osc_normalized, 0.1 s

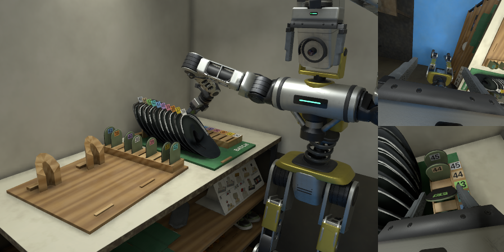R -94 -694 133, 0 -68 -74, -100 0 0, 73. L 395 84 531, 0 0 -100, 0 -100 0, 110. Base. Camera 1246 375 628, -74 -60 -31, -63 78 1

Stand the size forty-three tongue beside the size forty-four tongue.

[-0.001, -0.010, 0.000, 0.031, 0.000, 0.007, -0.15, 0.000, 0.000, 0.000, 0.000, 0.000, 0.000, -1.00, 0.000, 0.000, 0.000]
